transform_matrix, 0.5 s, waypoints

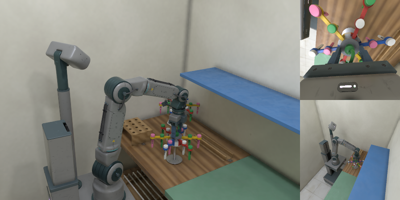R 463 55 171, 0 1 -100, 87 49 0, 56. Base. Camera -287 -1035 934, 43 81 -40, 89 -46 3
matrix: -0.494 0.869 0.001 0.463 0.869 0.494 0.008 0.055 0.007 0.004 -1.000 0.171; gripper: 0.056
base: 0.000 0.000 0.000

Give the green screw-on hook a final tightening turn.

matrix: -0.488 0.873 0.003 0.462 0.873 0.488 0.006 0.055 0.004 0.006 -1.000 0.171; gripper: 0.019
